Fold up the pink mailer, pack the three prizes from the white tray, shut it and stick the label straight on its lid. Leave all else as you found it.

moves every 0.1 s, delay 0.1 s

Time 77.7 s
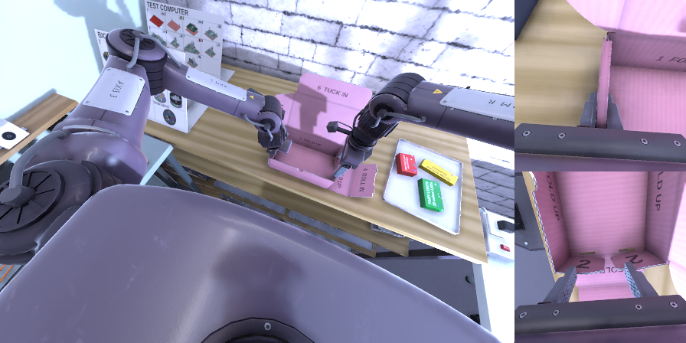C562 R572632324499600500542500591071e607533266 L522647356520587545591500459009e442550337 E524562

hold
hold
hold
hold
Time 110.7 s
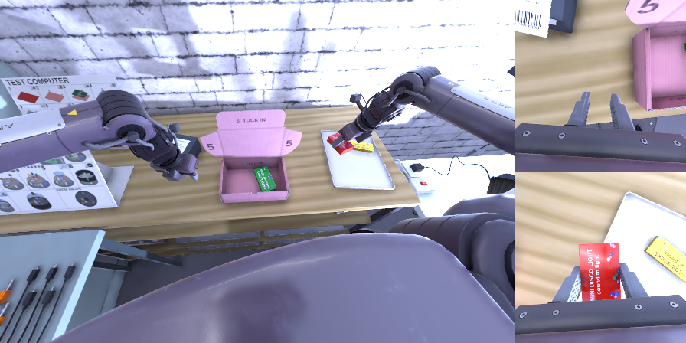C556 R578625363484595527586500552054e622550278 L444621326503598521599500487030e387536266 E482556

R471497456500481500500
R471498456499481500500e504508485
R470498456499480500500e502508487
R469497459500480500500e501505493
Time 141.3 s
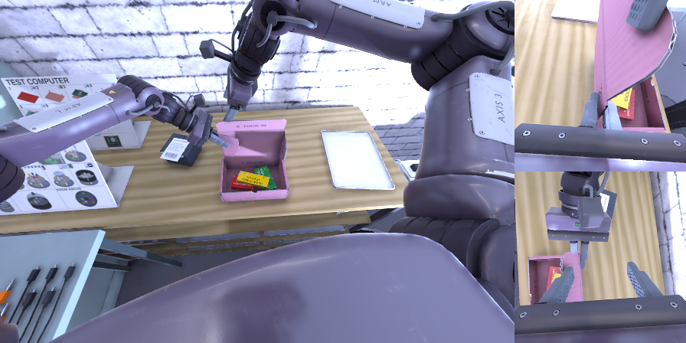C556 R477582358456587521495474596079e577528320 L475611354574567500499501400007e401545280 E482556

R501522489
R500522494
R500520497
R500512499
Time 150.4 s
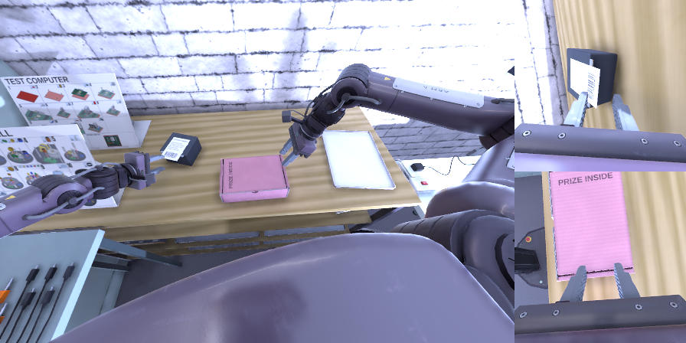C556 R527618345458591497494500600026e613546296 L412628347519562576485579440036e371549232 E482556

hold
R499499499500500500500
R499499499
hold
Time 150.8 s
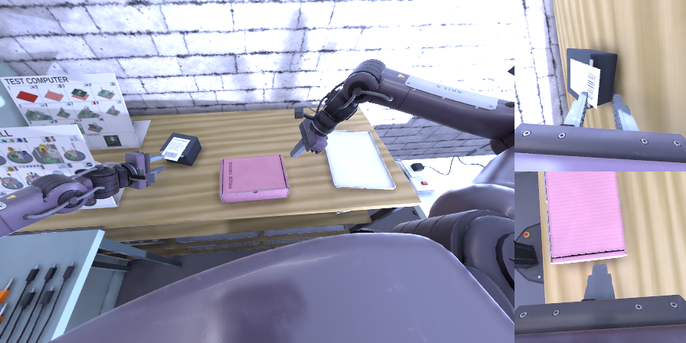C556 R532618346458591497494500600000e613546295 L412628347520562576485579440036e371549232 E482556

hold
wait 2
R500498498 L501500500
hold
R500499498
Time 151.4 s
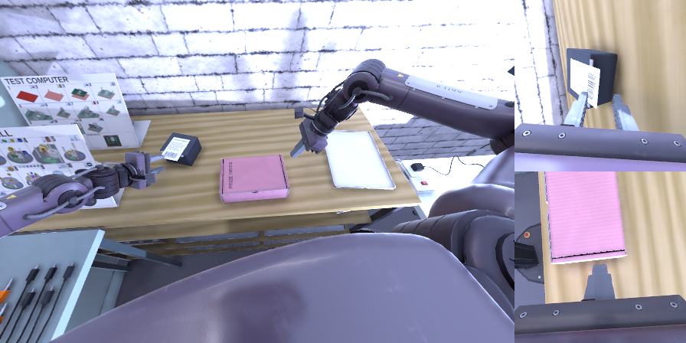C556 R532618346458591497494500600000e613546295 L412628347520562576485579440036e371549233 E482556

L500499499
hold
L500500500
L501505507
L503510515
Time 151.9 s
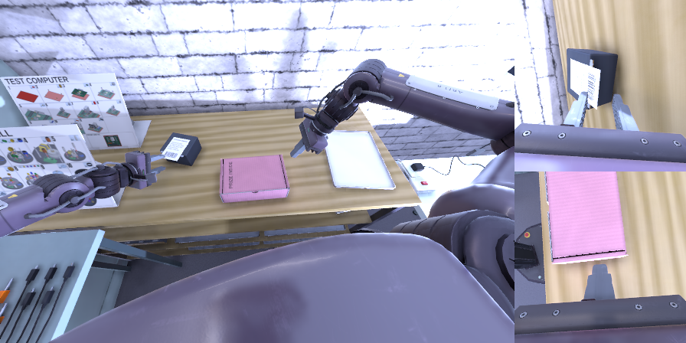C556 R532618346458591498494500600000e613546295 L412628348519562576485579440036e371549235 E482556

L506508521
L506501522
L504493514e504496514
L501487504e501493505
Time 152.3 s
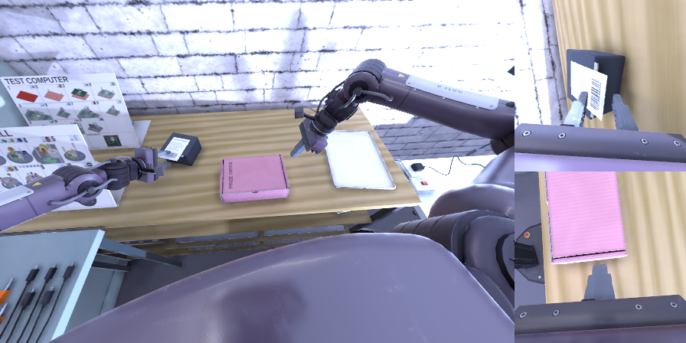C556 R531618346458591497494500600000e613546295 L414631357520562576485579440036e374550243 E482556

L500489499
hold
hold
L499499500501500500464
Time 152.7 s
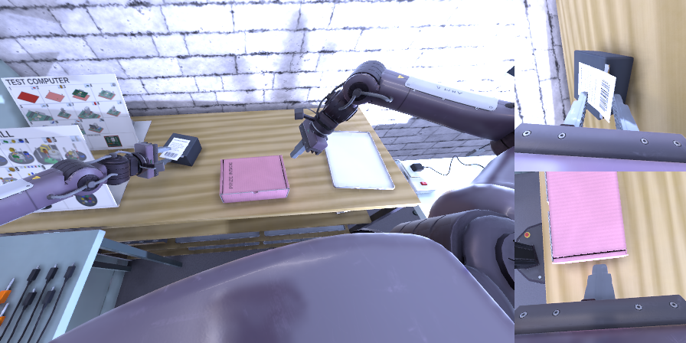C556 R532619346458591498494500600000e613546295 L414628357520562576485579440036e373549243 E482556

hold
hold
hold
hold
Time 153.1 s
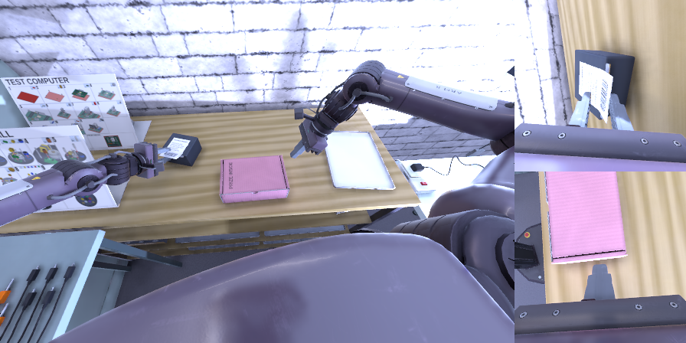C556 R532619346458591497494500600000e613546295 L414628357520561577485579441012e373549242 E482556

hold
hold
hold
L500494496
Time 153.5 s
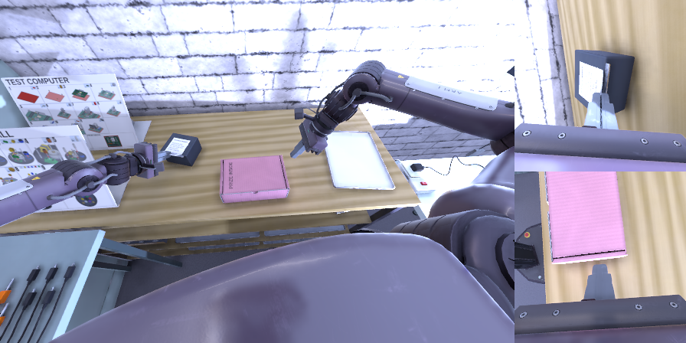C556 R532619346458591497494500600000e613546295 L414628357520561577485579441000e373549242 E482556

L501485492
L502471486
L504458482
L512457480500499500500
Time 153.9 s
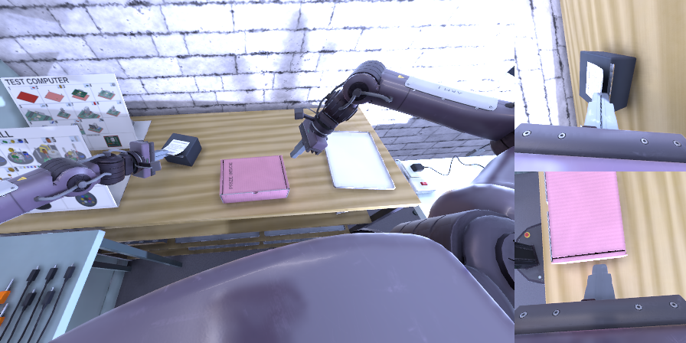C556 R532619346458591497494500600000e614546295 L415619353519561577485579441000e371546234 E482556

L522463482e499488491
L535477486499496500500e502488506
L545491489499494500500e506491524
L551498490500494500500e509493533
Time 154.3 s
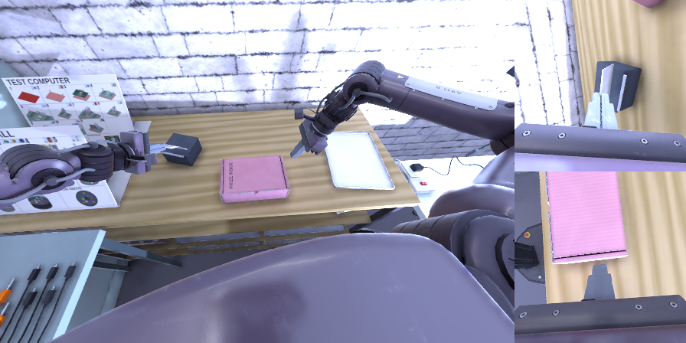C556 R532619346458591498494500600000e613547296 L427606347516562577488579440000e372541236 E482556

L551499490500493500500
L550500490500493500500
L550499490500493500500
L550500490500493500500e537494560
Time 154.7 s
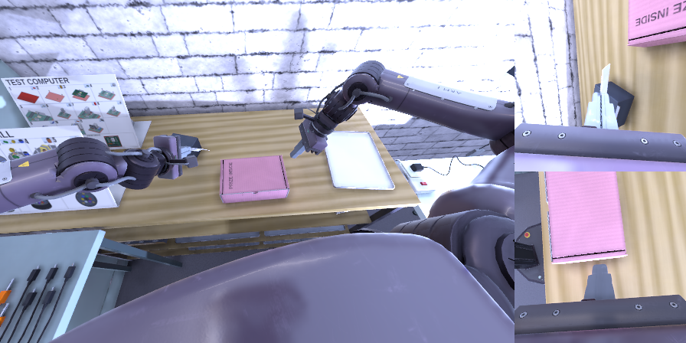C556 R531619346458591497494500600000e613546295 L449606342508562578494579439000e380539256 E482556

L550500490500493500500e547496561
L550500490500493500500e557500559
L550500490500493500500e569494554
L550499489500493500500e580479544
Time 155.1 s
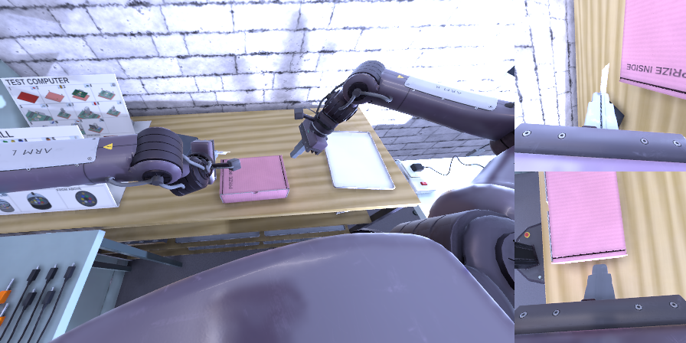C556 R531619346458591497494500600000e613547295 L471607338500562579500579438000e405537281 E482556

L549499489500493500500e585470530
L546505489500495500500e580473516
L539510490e567477504
L522507493500499499500e538488500
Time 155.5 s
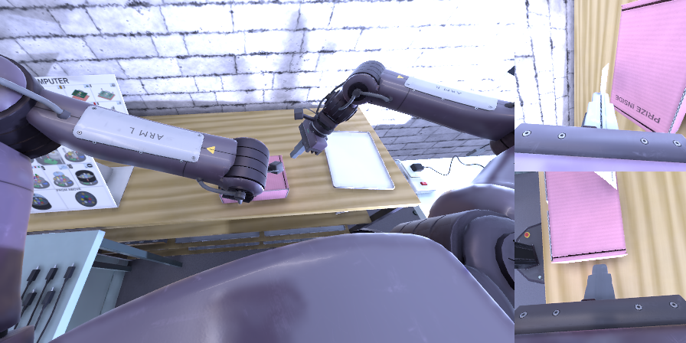C556 R531619346458591497494500600000e612546295 L492608334493561579505579439000e439525289 E482556

Le511498500
hold
hold
hold
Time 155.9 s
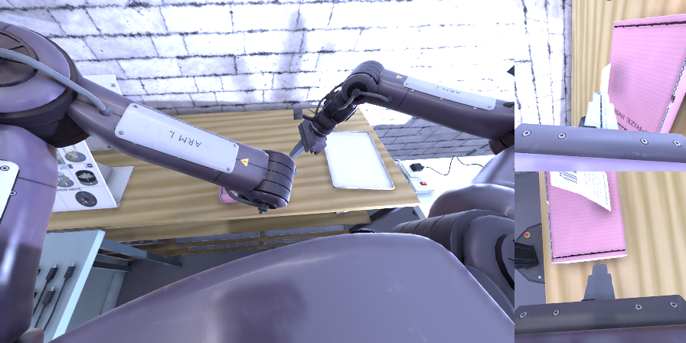C556 R531619346458591497494500600000e613546295 L495610333493561579506579439000e442524289 E482556

hold
hold
hold
L499500498
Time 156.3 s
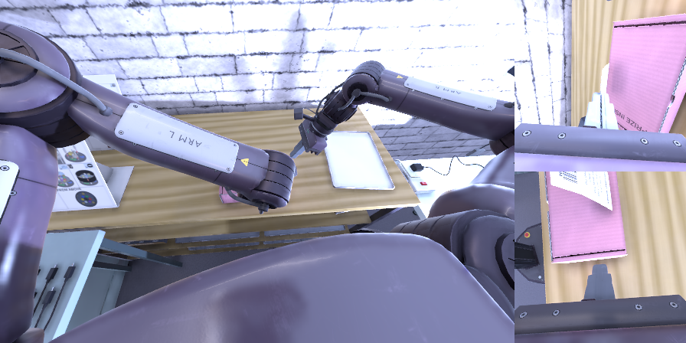C556 R531619346458591497494500600000e612546295 L496610333493561579506579439000e442524289 E482556

hold
hold
hold
R486500498 L500506499500500501500e507498499
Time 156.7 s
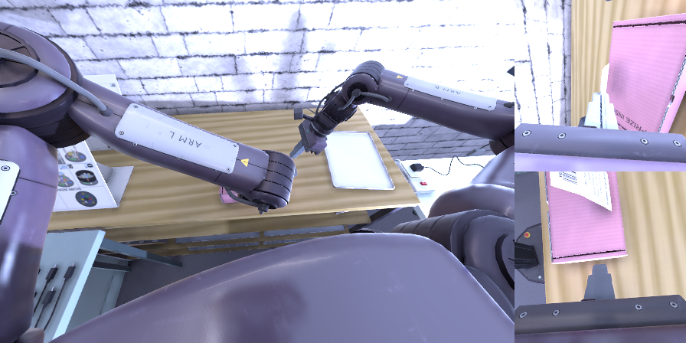C556 R531619346458591497494500600000e613546295 L496610333493561579506579439000e442524289 E482556

R471500498 L499514498e515495498
R465500498500499500500 L499516494
R465501498 L499515490
R465501498 L500518487
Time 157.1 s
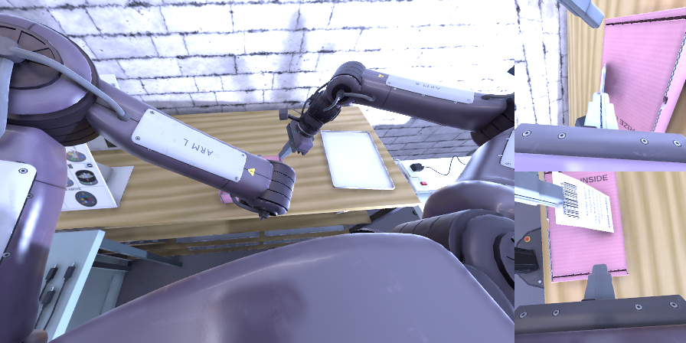C556 R517620345458591497493500600000e606546303 L496616331493561579505579439000e448524289 E482556

R466500497500499500500 L501520487
R467500498 L501520489e507518505
R467501499 L501518491e505517504
R466503498e474498518 L500514494e502514503
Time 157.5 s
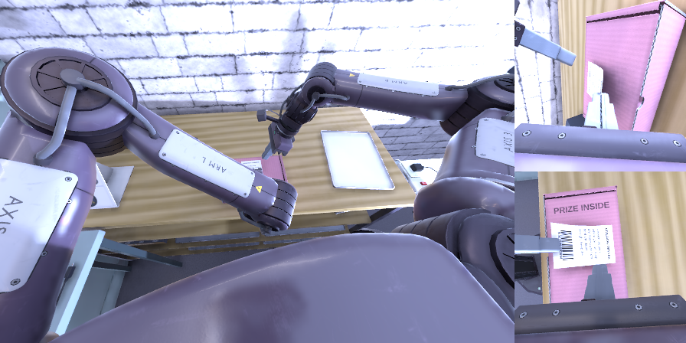C556 R502620345458591496492500600000e596546312 L496625327493562579505579439000e452531291 E482556

R469507498501499500500 L499510496e498513503
R478516498 L499505498e497508502
R489524498500499500500 Le497503501
R497520498
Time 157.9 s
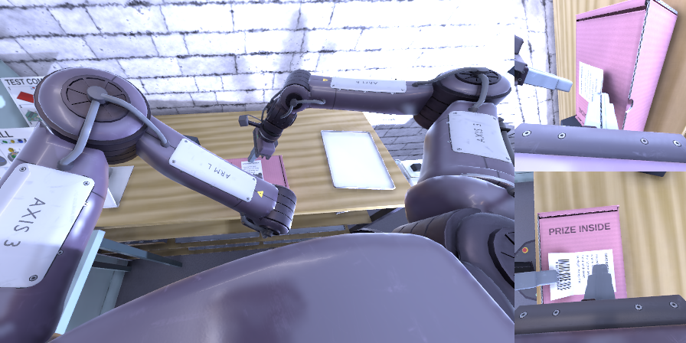C556 R493627345458591496491500600000e588547317 L496628326493562579505579439000e452535291 E482556

R499512498
R500509497 L500499498
R500508497
R500505498
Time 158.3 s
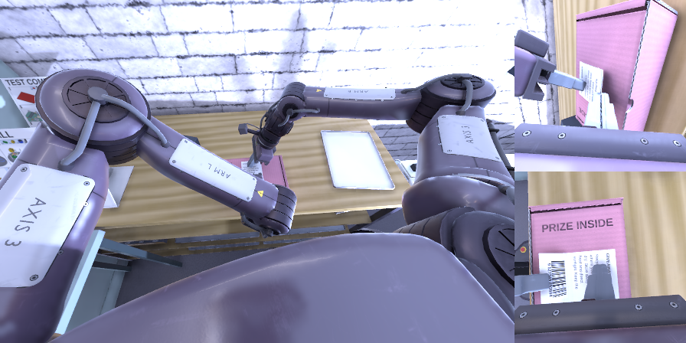C556 R493632345458591496491500600000e588549318 L496628327493561579505579439000e452535291 E482556

hold
hold
L500499499500500500513
hold
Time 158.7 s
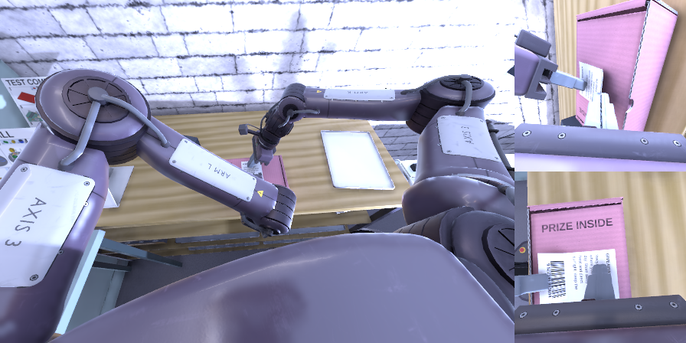C556 R493632345458591496491500600000e588549318 L496628327493561579505579439000e452535292 E482556

hold
hold
hold
hold
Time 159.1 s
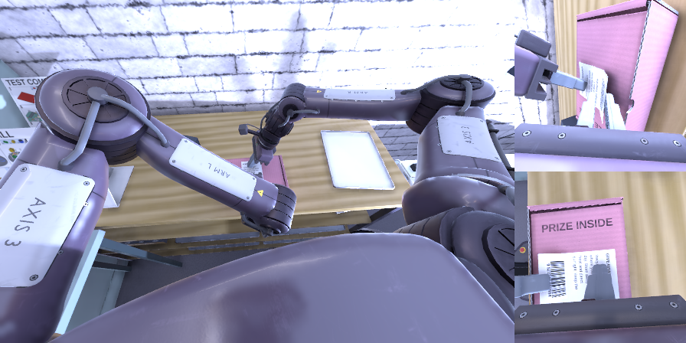C556 R493632345458591496491500600000e588549318 L496628327493561579505579439013e452535292 E482556

R500500497 L500496494496500500500
R500493495 L500491487490500499500e484486498
R500490487 L489484486487501497500e468472494
R501493478 L472478489487502495500e442467488
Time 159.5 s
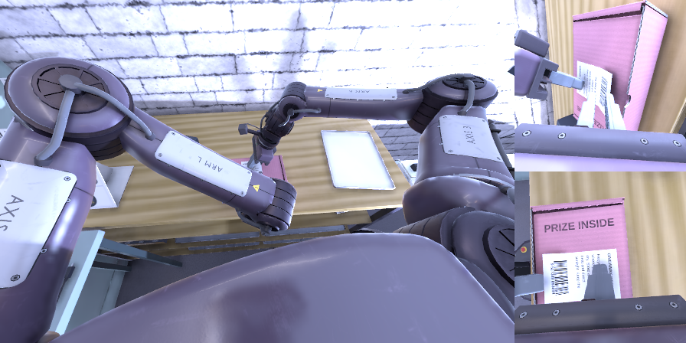C556 R493630342458591496491500600000e588548317 L495624323494571570506571429013e444528290 E482556

R501500478 L460478494489503494500e421474481
R499505488 L455482499489504493500e415485471
R499507496 L453487503489504493500e417493462
R500508499 L454490505489504493500e423506457
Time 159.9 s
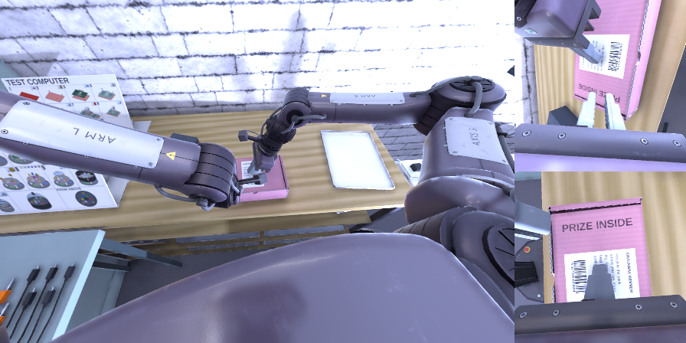C556 R493631337458591496491500600000e591549316 L476616323505582557508557418013e410520278 E482556

R501506499 L454491505490504493500
R501504498 L453492505490503493500
R502500497 L452492506489503493500
R502492494 L452492506489504493500
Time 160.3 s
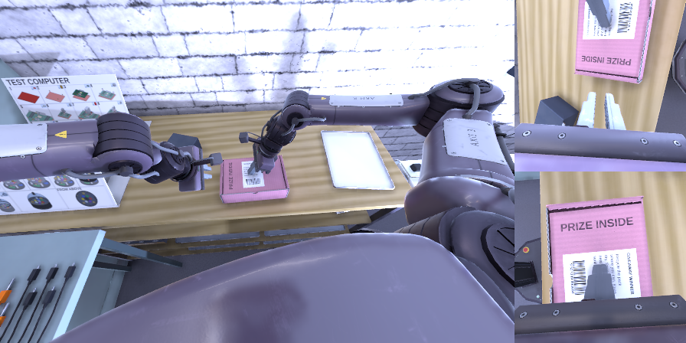C556 R494632337458591496491500600000e591550316 L456613326517589542509541409013e386525258 E482556

R502488487 L464493504492503495500
R502491475 L484496500
R503498475 L498499499
R503506486
